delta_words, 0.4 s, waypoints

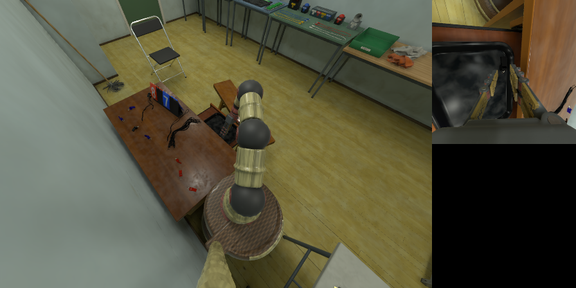R 69 989 673, -36 87 -33, -64 -49 -60, 31. Base. Camera 1074, 0 86 50, 100 0 0

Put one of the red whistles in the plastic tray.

R left 36 up 73 near 30 tipaway 6 ccw 5 tipright 4 B500500500
